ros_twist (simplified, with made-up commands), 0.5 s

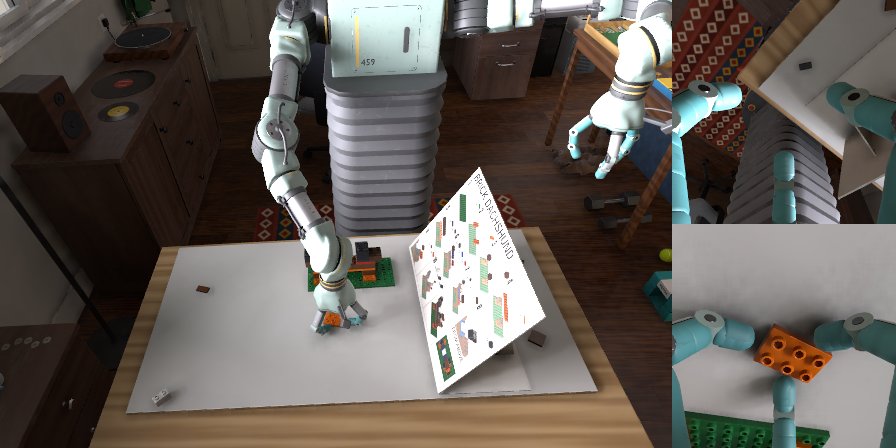R 595 -138 11, 0 0 -100, -24 -97 0, 47, tips 0 -31 133, 27 16 132, -27 16 132. L 439 424 344, 0 0 -100, 97 -26 0, 69, tips 0 43 146, 37 -21 146, -37 -21 146. Base. Camera 1207 -86 906, -73 -4 -68, -1 100 -5

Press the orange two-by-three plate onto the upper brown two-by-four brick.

right_twist: {linear: {x: 0.000, y: -0.001, z: -0.001}, angular: {x: 0.00, y: 0.00, z: 0.00}}
right_gripper: {position: 0.019}
right_thumb: {thumb_x: 0.000, thumb_y: 0.014, thumb_z: -0.005}
right_index: {index_x: -0.016, index_y: -0.009, index_z: -0.008}
right_middle: {middle_x: 0.016, middle_y: -0.010, middle_z: -0.008}
left_twist: {linear: {x: 0.001, y: 0.000, z: 0.000}, angular: {x: 0.00, y: 0.00, z: 0.00}}
left_gripper: {position: 0.069}
left_thumb: {thumb_x: 0.000, thumb_y: 0.000, thumb_z: 0.000}
left_index: {index_x: 0.000, index_y: 0.000, index_z: 0.000}
left_middle: {middle_x: 0.000, middle_y: 0.000, middle_z: 0.000}
cmd_vel: {linear: {x: 0.000, y: 0.000}, angular: {z: 0.000}}
